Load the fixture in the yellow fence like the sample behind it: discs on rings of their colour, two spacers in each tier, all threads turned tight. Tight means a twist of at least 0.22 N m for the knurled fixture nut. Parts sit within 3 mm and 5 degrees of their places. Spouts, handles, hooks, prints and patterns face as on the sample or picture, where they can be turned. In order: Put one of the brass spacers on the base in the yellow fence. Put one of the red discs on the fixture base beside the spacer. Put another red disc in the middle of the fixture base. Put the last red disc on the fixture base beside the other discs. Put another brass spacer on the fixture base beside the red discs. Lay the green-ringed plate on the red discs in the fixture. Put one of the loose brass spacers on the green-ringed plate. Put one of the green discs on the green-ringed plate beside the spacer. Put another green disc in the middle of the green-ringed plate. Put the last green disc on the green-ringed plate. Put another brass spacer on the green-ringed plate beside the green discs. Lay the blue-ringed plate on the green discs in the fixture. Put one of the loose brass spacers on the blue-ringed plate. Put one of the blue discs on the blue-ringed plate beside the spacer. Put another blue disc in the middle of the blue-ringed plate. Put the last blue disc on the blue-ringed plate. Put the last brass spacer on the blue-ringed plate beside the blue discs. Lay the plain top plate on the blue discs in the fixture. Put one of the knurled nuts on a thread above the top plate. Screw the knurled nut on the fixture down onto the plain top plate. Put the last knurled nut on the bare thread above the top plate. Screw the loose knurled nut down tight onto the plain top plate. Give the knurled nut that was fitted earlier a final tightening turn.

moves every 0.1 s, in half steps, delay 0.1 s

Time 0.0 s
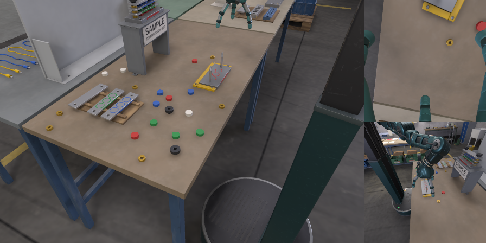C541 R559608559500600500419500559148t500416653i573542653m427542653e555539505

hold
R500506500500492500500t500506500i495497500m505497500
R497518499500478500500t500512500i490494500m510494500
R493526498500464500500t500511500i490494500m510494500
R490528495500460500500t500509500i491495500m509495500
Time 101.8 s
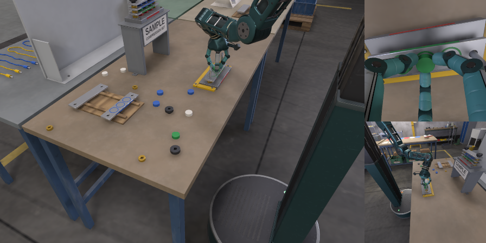C541 R538646520500600500408500460025t500479652i518510653m482510653e556577458

Rt500499500i501500500m499500500
Rt500499500i501501500m499501500
Rt500498500i502501500m498501500
Rt500497500i502501500
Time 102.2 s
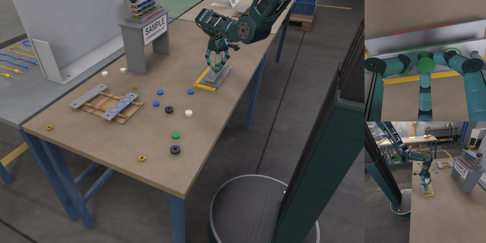C541 R538646520500600500408500460028t500478652i520511653m481511653e556577458

Rt500497500i503502500m498501500
Rm497502500
R500496500
R500478500t500499500
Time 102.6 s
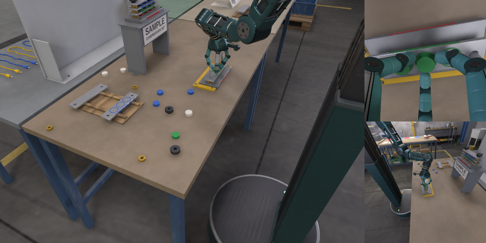C541 R538646520500600500408500460034t500475652i522513653m478512653e556577458

R500456500t500498500
R499436498m499500499
R498426494498498501500
R485440482498494501500
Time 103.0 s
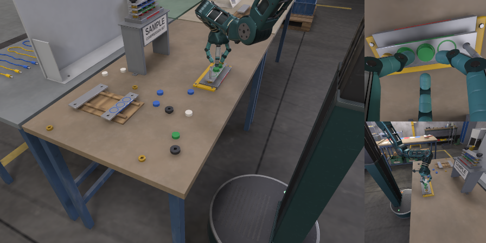C541 R537636520500600501408500460036t500473652i523513653m477513653e556578457

R467464463500488500500
R447484439499482498500
R434492420499476498500
R430496409500472500500
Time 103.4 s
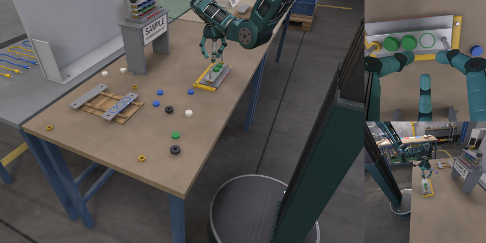C541 R530629511500600500413500451037t500473652i523513653m477513652e556579452

R430498404498472501500
R436500402498470501500
R438502403498470501500
R442504400498468501500
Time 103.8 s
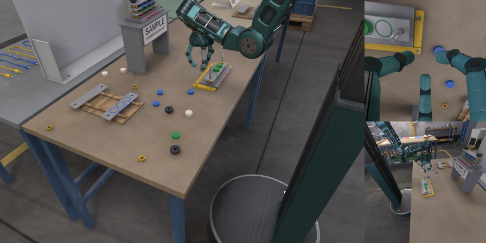C541 R516629491501600501425501434037t500473652i523513653m477513652e555582442

R445504397498468501500
R450504395499466503500
R454506393498466501500
R458506392498466501500
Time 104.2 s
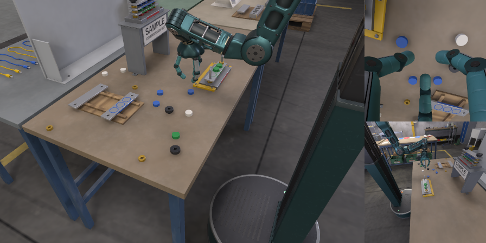C541 R505630470500600501442501418037t500473652i523513653m477513652e555583434

R460508391498466501500
R463510390498464501500
R467510388498464501500
R473512386498464501500
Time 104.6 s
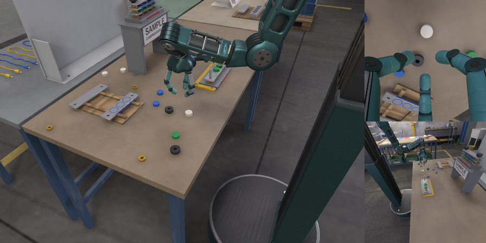C541 R497631447501600501464501407037t500473652i523513653m477513652e555584427

R476516389498466501500
R480522394498468501500
R484526406498472501500
R491536435498480501500
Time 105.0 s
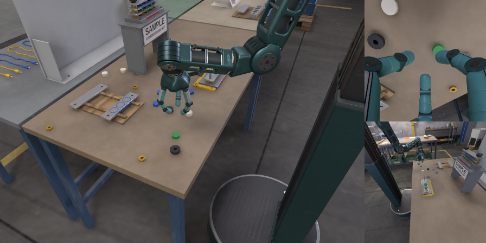C541 R492635425500600501487501401037t500473652i523513653m477513652e554583421

R496546467498490501500
R500552489
R499548498
R500530500
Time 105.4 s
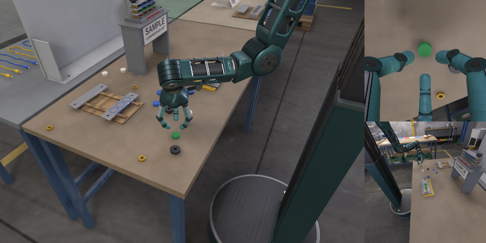C541 R491645418500600500494500400037t500473652i523513653m477513652e553583419

hold
hold
hold
R501520504
R501540504t500502500i497498499m502499500
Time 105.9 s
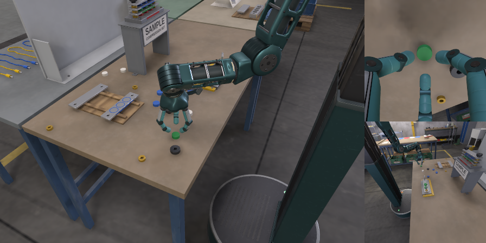C541 R491647418500600500494500400037t500473652i523513653m477513652e553583418

R501548504t500504500i495497499m504498500
R498538501
R500522500t500504500i496498500m504498500
Rt500504500i496498500m504498500
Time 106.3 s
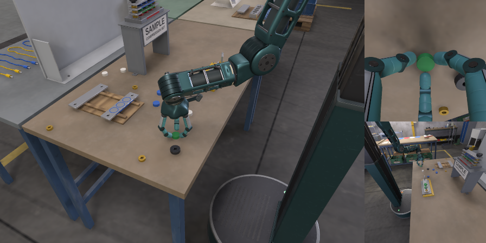C541 R491656419500600500494500400030t500476652i519511652m479512652e552583418

R500500500t500504500i501500500m499500500
Rt500504500
R500496500t500501500i497498499m503498499
R500478500t500503498i492495497m509495497
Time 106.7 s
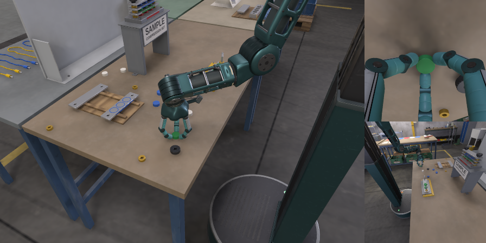C541 R491656418500600500494500400027t500480652i519511652m480512652e552583418

R500456500
R500434500i494497497m507496497
R501424504i494497498
R510432520500498500500t500504499i493496497m507496497
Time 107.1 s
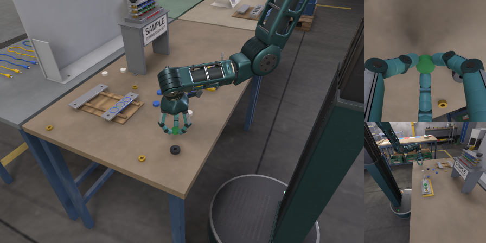C541 R491648418500600500494500400025t500480652i517510652m481511652e553583419

R520448544m508496497
R533462571500496500500
R541472594502494499500
R548478606502492499500
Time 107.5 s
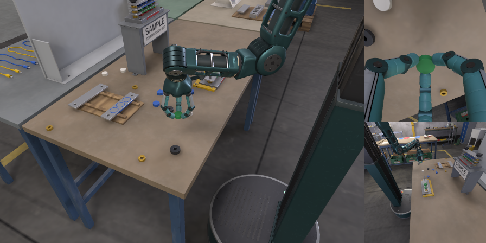C541 R495637426500600499496499400024t500481652i517510652m481511652e559585422

R549482608500492500500
R548486606500492500500
R548488606502492499500
R548490606502492499500
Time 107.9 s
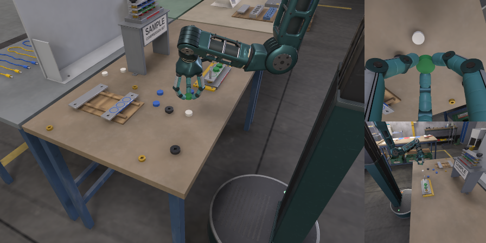C541 R505633448500600499501499400024t500481652i517510652m481511652e570586426

R548492606502494499500
R549494608502494499500
R547494608502492499500
R547496608503492501500
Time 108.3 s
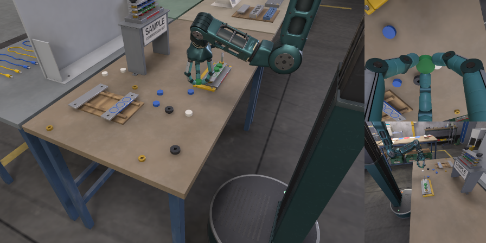C541 R515631470500600499506499400024t500481652i517510652m481511652e574587426

R546498607503492501500
R549500608502494499500
R546502607502494499500
R544506601502494499500
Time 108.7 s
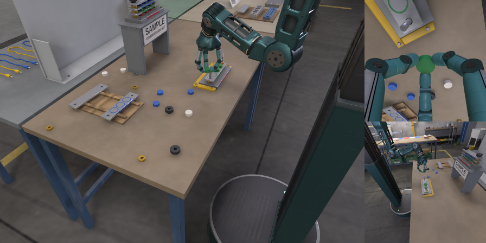C541 R525630492500600499512499401024t500481652i517510652m481511652e572586429

R540512590502494499500
R527528560502496499500i492497497
R514544531i492497497m507495497
R503552509500498500500i492497497
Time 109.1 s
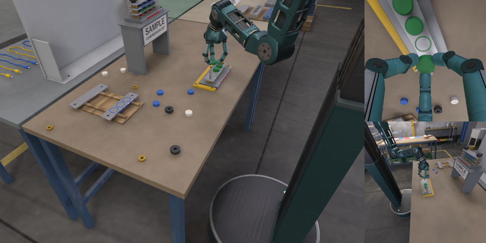C541 R533633510500600500515500401024t500481652i517510652m481511652e569585437

R500548500i493497497
R499530498i493497497
R499512498i493497497
Ri493497497
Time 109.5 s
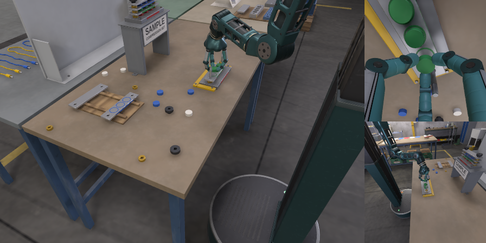C541 R533642511500600499516499401024t500481652i517510652m481511652e569585437

Ri493497497
Ri493498497m507495497
R500502500i493498497m507495497
R500508500i493498497m507495497
R500516500i493498497m507495497
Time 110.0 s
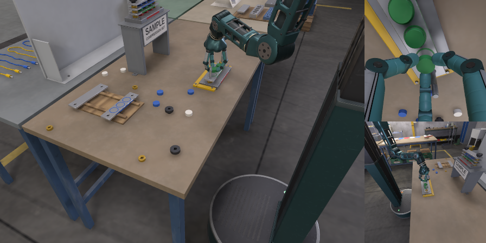C541 R533642511500600500516500401024t500481652i517510652m481511652e569585437

R500520500i493498497m507495497
R500516500i493498497m507495497
R498510501t500503499i495498498m505496498
Rt500501499i498499499m502499499
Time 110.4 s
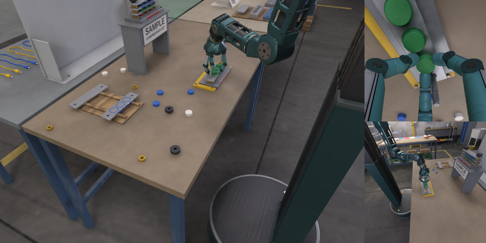C541 R533646511500600500516499401024t500481652i517510652m481511652e569585437

R500502500501498502500t500499500i501500500m499500500
Ri501501500m499501500
Rt500498500i502501500m499501500
Rt500497500i502501500m498501500
